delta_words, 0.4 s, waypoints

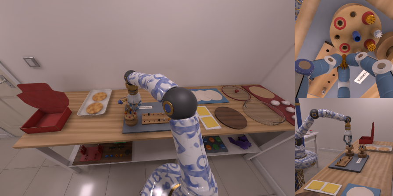R -85 523 477, 0 100 1, -8 -1 100, 7, tips 0 -12 146, 10 6 146, -10 6 146. Base. Camera 686, 0 66 75, 100 0 0

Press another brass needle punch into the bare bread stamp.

R left 3 near 1 cw 2 close 7t500507496i491494495m508495495 B500500500
